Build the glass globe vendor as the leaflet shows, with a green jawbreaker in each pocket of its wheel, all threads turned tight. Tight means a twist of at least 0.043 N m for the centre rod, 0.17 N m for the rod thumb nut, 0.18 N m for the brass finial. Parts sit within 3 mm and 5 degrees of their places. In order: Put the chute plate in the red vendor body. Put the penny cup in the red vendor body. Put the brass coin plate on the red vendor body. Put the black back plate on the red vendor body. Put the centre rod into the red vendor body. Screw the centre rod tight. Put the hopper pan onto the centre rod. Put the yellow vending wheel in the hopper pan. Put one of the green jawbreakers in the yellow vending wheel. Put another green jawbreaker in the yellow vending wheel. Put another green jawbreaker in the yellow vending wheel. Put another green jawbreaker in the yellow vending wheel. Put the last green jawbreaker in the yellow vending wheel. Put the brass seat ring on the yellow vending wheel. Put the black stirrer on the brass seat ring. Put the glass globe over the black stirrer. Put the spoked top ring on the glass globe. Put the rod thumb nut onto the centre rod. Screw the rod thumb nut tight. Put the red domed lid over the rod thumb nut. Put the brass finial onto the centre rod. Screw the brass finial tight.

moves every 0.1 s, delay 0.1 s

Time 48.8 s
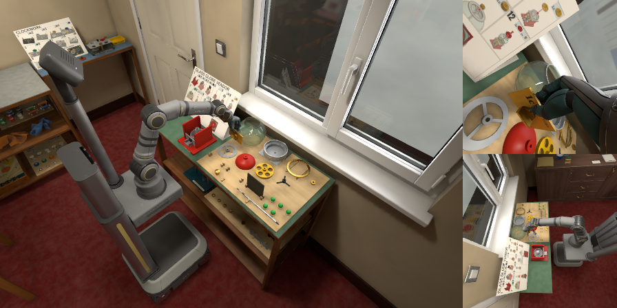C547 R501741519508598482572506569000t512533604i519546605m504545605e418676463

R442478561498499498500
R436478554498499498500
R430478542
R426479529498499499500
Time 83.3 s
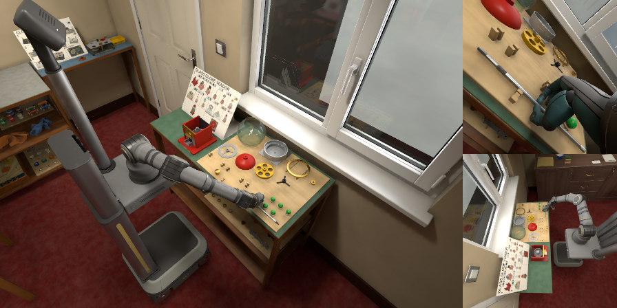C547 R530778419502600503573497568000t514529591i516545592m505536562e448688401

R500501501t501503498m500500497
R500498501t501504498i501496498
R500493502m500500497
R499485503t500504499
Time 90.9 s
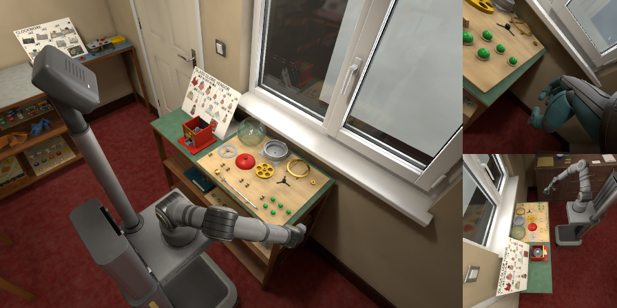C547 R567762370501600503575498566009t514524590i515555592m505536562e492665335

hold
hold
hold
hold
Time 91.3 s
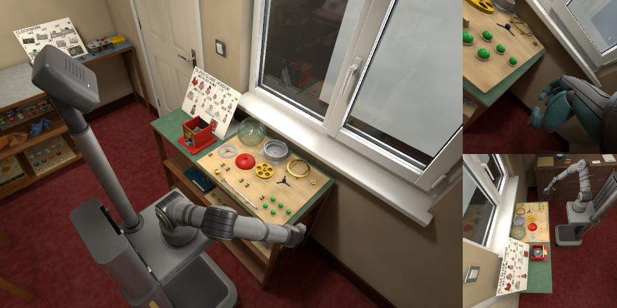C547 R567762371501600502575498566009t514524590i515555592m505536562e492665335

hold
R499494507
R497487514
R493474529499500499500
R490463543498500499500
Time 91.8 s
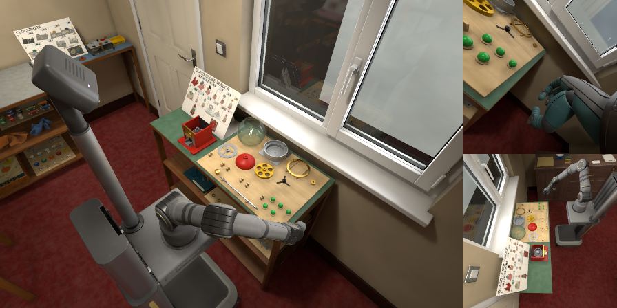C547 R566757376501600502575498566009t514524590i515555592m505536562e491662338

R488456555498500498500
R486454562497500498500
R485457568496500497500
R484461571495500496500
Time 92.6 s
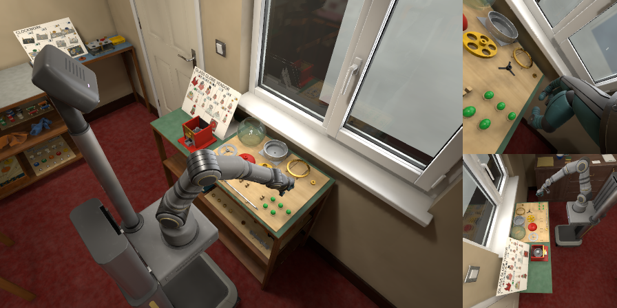C547 R557736415509599491574499567009t515524590i515555592m505536562e478644372

R477488563490499490500e473497549
R471493556489499490500e470499546
R466497551489499489500e468501542
R458504544489500489500
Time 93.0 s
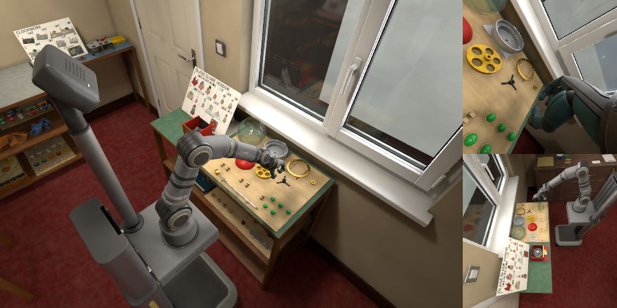C547 R549734433519596479573500568009t515524590i515555592m505536562e470644387

R448514538489500489500
R439525531490499490500
R434535525492499491500
R433541520494499493500
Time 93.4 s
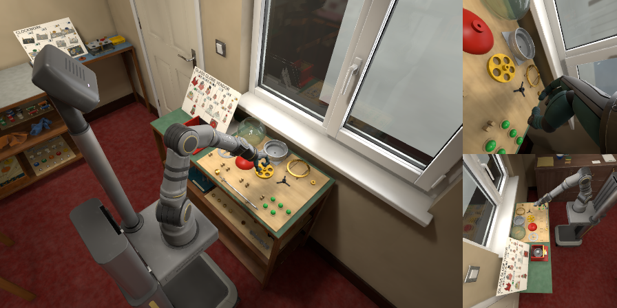C547 R532741443529590468573501568009t515524590i515555592m505536562e457646398

R433544517496500495500
R433545515497500497500
R433545515498500498500e462523528
R436544514e464525525
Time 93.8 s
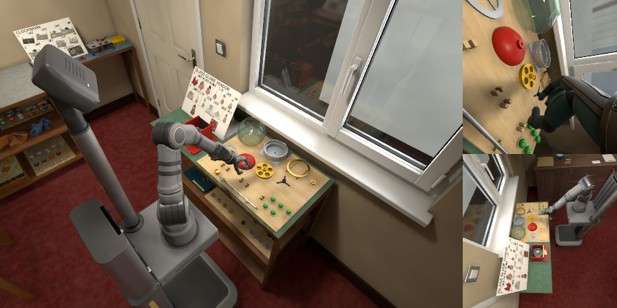C547 R511755449533587464573500568009t515524590i515555592m505536562e446651408

R442542512499500499500e467526523
R454537508
R471528504
R485519501
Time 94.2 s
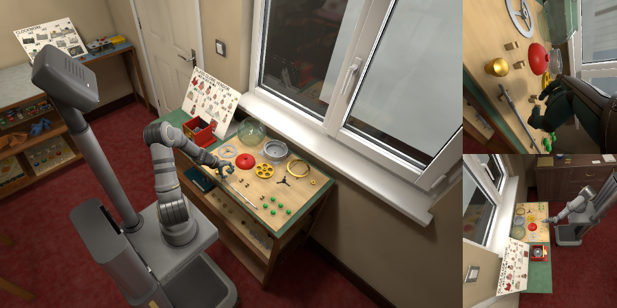C547 R495767452534586463573500568009t515524590i515555592m505536562e437659415

hold
R498504499
hold
hold
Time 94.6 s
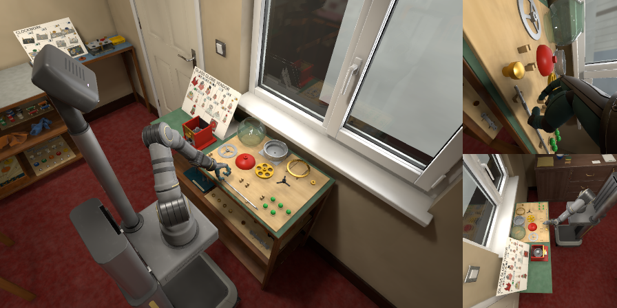C547 R493769452534587463573500568009t515524590i515555592m505536562e435661416

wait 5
R502500499
hold
hold
hold
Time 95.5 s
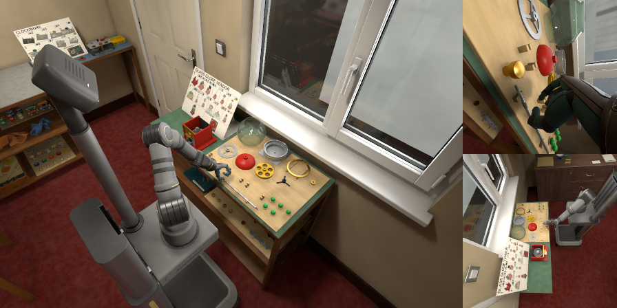C547 R493769452534587464573500568009t515524590i515555592m505536562e435661416

hold
R502502498
R503506496
R505512494
R506516492
R507517492
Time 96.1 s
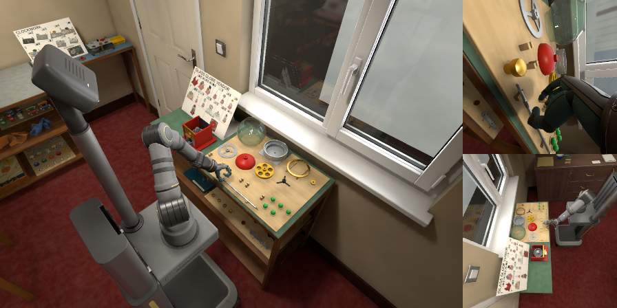C547 R494772451534587463573500568009t515524590i515555592m505536562e434663417

R506515493
R505510495
R503506497t500502500i500497500
Rt500505500i500495500
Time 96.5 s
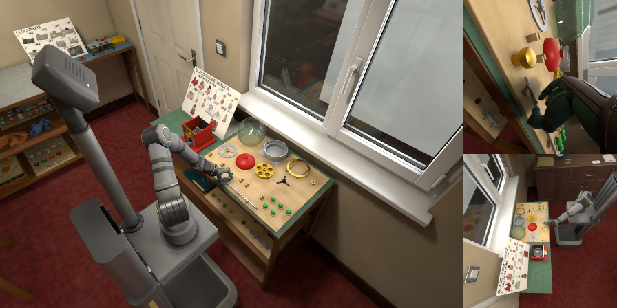C547 R495776449534587463573500568009t515524590i515555592m505536562e432667420

Ri500495500
Ri500495500
Ri501495500
Ri501495500
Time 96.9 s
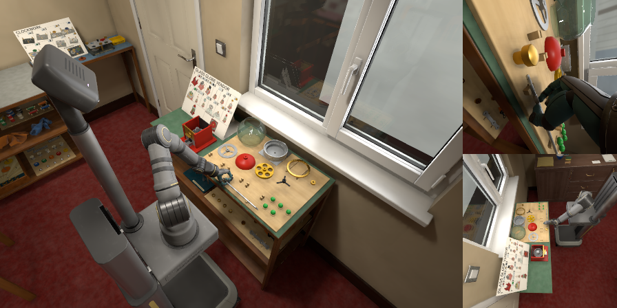C547 R496777449534587464573500568001t515529590i515548592m505536562e432667420

Rt500502500
Rt500500499i500498498
Rt500502498i500497497m500500498
Rt501502498m500500497
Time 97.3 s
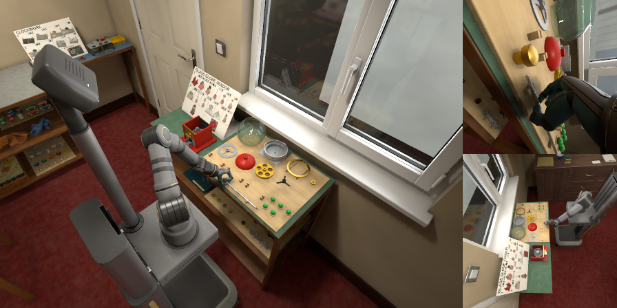C547 R496777449534587464573500568000t514529590i516546592m505536562e432667420

Rt501504499i501496499
R501497499m500500497
R501493499502500501500
R502485499504500504500m500500497
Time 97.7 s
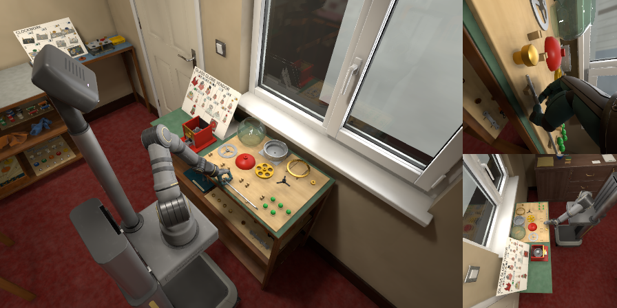C547 R496776449534587464573500568000t515529590i516545592m505537558e432666419

R505476498507501506500
R511464498510504509500
R520454499513508511500t500504498m500501498
R532449502515515512500
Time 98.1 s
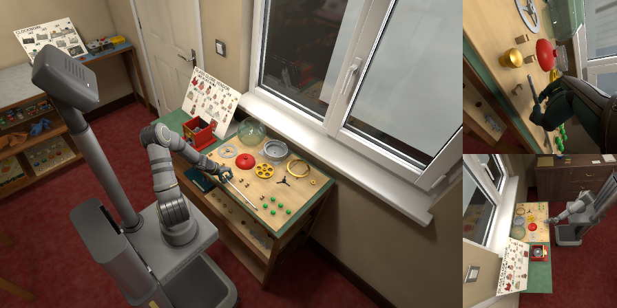C547 R497768449527591470574499567000t515529590i516545592m505537556e436657413

R543449504516522512500
R552452503517528511500
R556455500517531509500
R557458494517532507500
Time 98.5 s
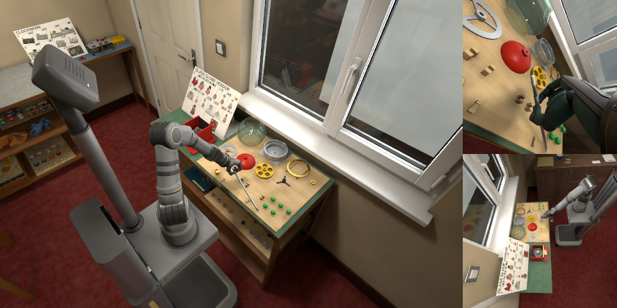C547 R512751450508599485590499543000t515529590i516546592m505538554e451648403

R555460487517533506500
R551463479517533504500
R547465472518533502500
R540469465518533500500
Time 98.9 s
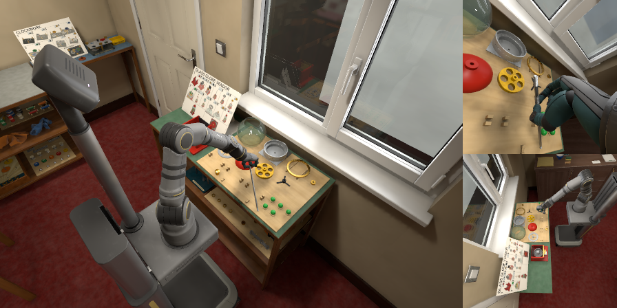C547 R526741447500600500599500513000t515529590i516546592m505538554e458645396

R534472460518533499500
R526475455518534497500
R518477453517534496500
R509481452517534494500t501502499i500497498
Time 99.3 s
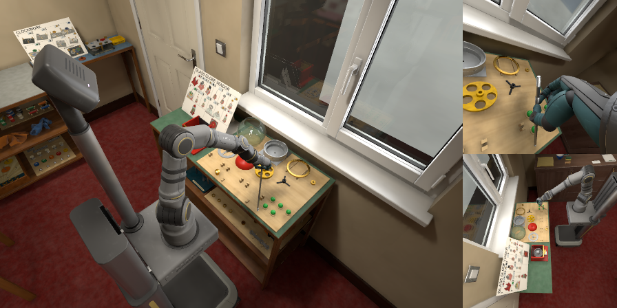C547 R537731433507597521596499471000t515529590i516546592m505538554e457641388

R501483453515534493500t501503499m500500501
R496481459513534493500
R495475468510534493500t501505498i501496498
R496466479506535495500m500500499
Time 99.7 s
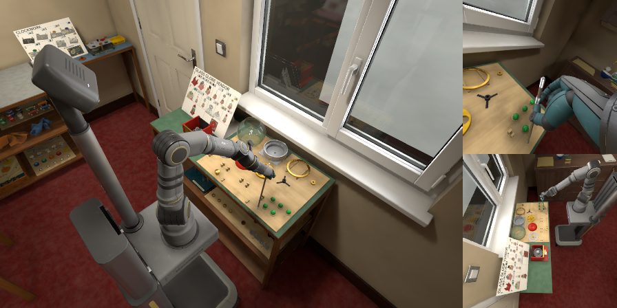C547 R538725421522593530581500442000t515529590i516545592m505538555e456638377

R498457489503534497500
R498447497501528499500
R498439500500521500500
R498433501
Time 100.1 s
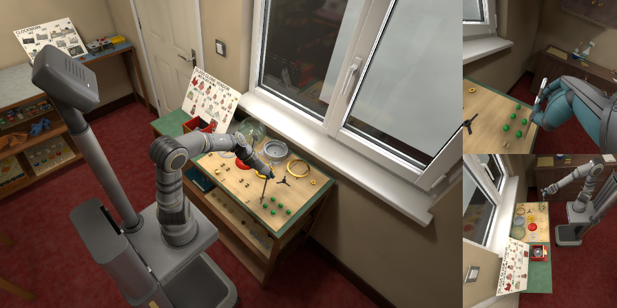C547 R537712417535590524557500418000t515530590i516545592m505538554e455638373

R499432501499506501500
R500442501
R500456500
R500474500
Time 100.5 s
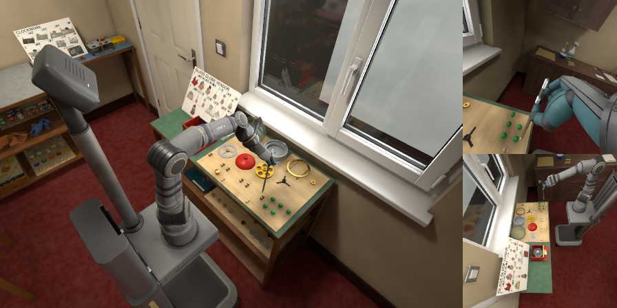C547 R537692417536591521550500413000t515530590i516545592m505538554e455638368

R500487500
hold
hold
hold
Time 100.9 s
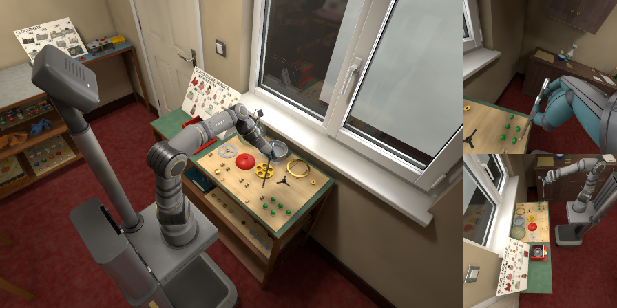C547 R537687417536591521550500413000t515530590i516545592m505538554e455638368

hold
B500502500
B501509500
B503520500
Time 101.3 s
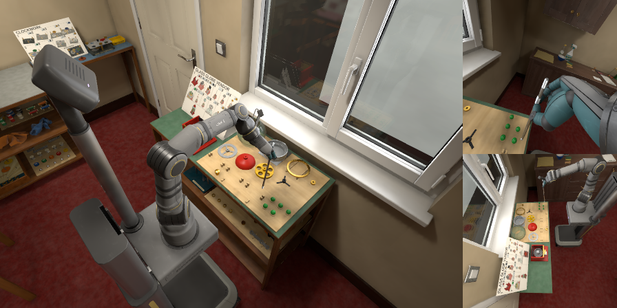C547 R537687417536591521550500413000t515530590i516545592m505538554e454638369

B505530500
B507539500
B508548500
B509555499
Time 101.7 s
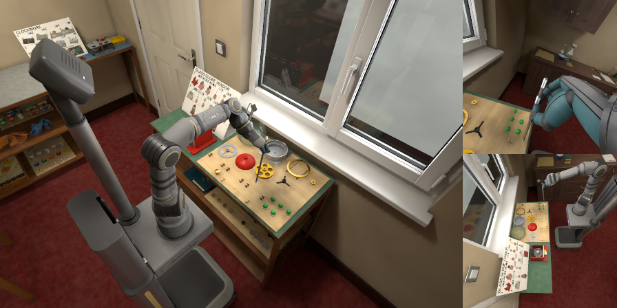C547 R529687429536591521550500413000t515530590i516545592m505538554e445638383

B509560499
B510564500
B511567500
B511567499
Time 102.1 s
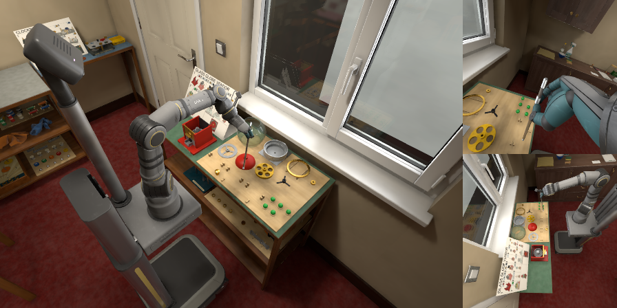C547 R513687451536591521550500413000t515530590i516545592m505538554e430638406

B510566499
B510563500
B510559500
B509553499
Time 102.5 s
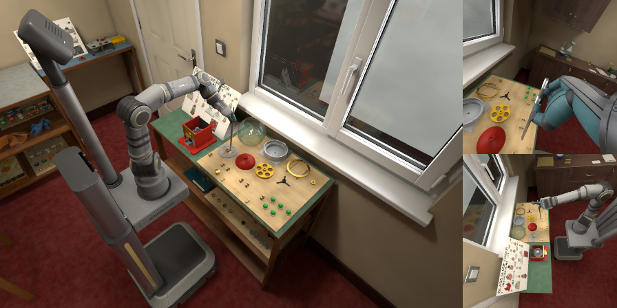C547 R496687478537591521550500413000t515530590i516545592m505538554e414638429

B507546499
B505537500
B504527500
B503517500
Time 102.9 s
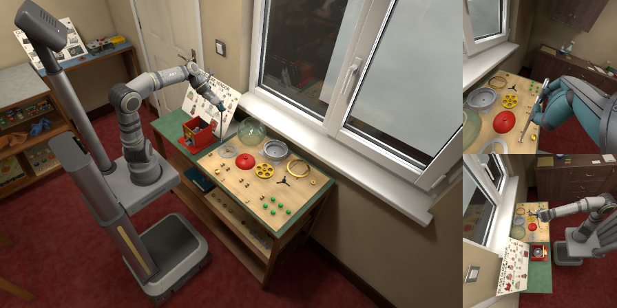C547 R487687490537591521550500413000t515530590i516545592m505538554e405638443

hold
hold
hold
hold
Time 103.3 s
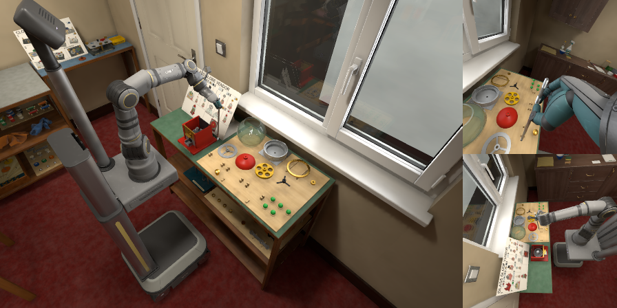C547 R486687492536591521550500413000t515530590i516545592m505538554e404638444

hold
hold
hold
R504500506500497500500
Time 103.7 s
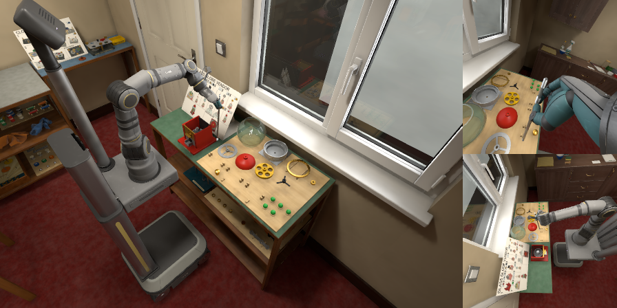C547 R486687493537591521550500413000t515530590i516545592m505538554e404638444

R508500514500492500500
R515500529500485500500
R521501541500478500500
R522501550500472500500
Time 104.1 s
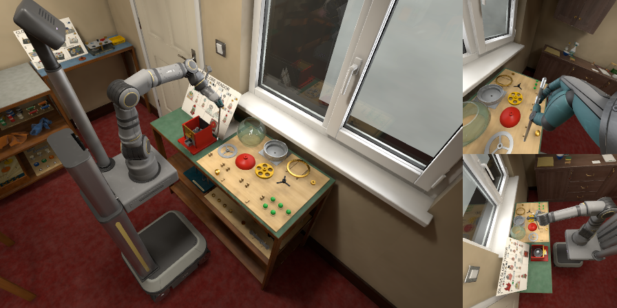C547 R489687500533591525561500420000t515530590i516545592m505538554e404638450

R521501553500469500500
R517500551501468499500
R513499549501467499500
R508498545501467499500
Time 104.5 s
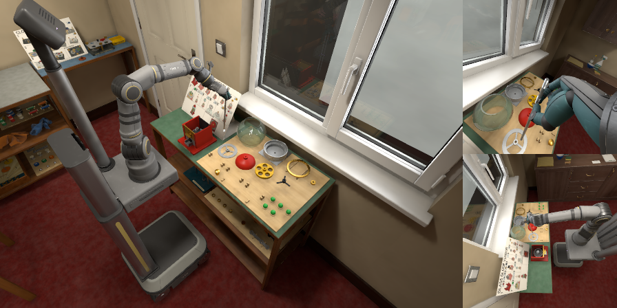C547 R494688514524591533581500441000t515530590i516545592m505538554e404639458

R504498542501467499500
R500497539501467499500
R498497536501467499500
R495497532501467500500
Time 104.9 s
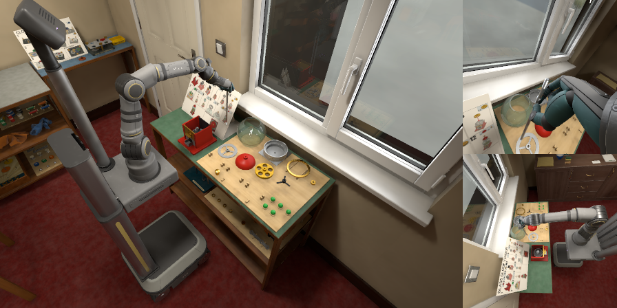C547 R495688528511591540596500473000t515530590i516545592m505538554e406640461

R493497530501467500500
R490496527501466500500
R488496525501466499500
R487496522501467500500
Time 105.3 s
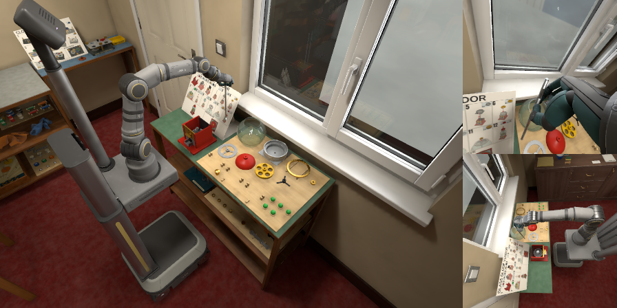C547 R492687538496591541600500509000t515530590i516545592m505538554e409641462

R485496520501467500500
R484496518500467500500
R482496517501467500500
R481497515501467500500
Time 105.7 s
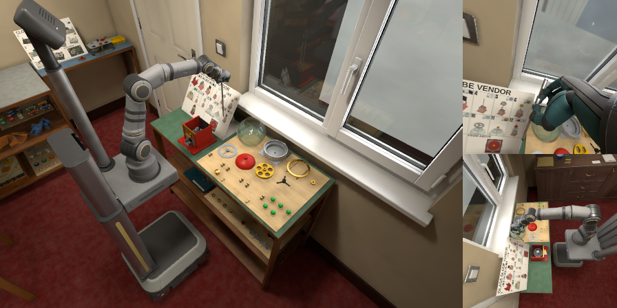C547 R486686545480591536588500548000t515530590i516545592m505538554e413642463

R480497513501467500500
R479497510500466500500
R478497508500466500500
R476497506500467501500
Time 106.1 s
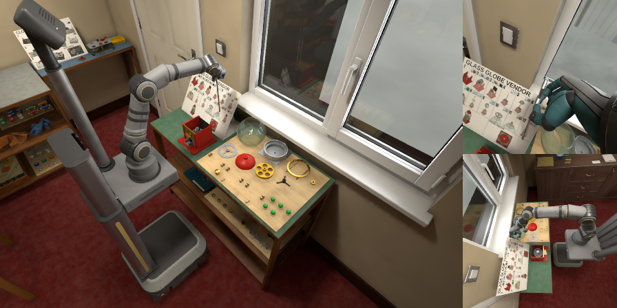C547 R480686548470591528569500573000t515530590i516545592m505538554e417644465

R475498504501467501500
R473498502501467501500
R473499500500467500500
R471499498500467500500
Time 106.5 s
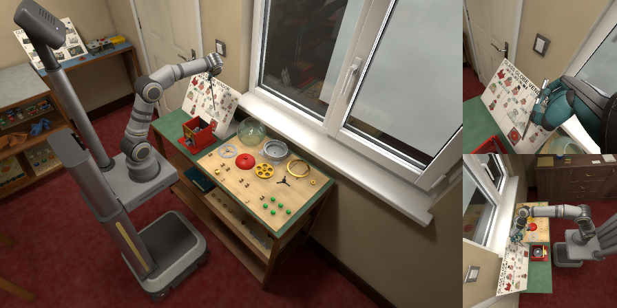C547 R471685549461591516538500592000t515530590i516545592m505538554e422646467

R469499496500467500500
R467499493500467501500
R465499490500468501500
R461499486500468501500
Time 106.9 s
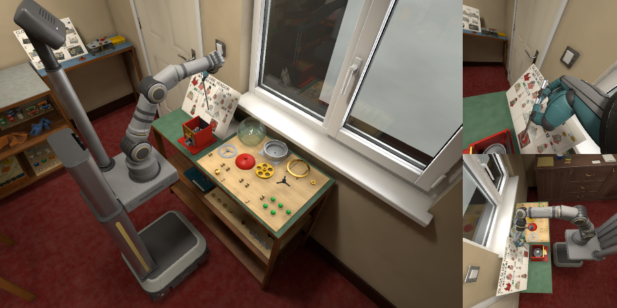C547 R461685547459591501503500600000t515530590i516545592m505538554e424648469

R458500483500468501500
R460502482500472500500
R464504484500477500500
R475505488499485500500
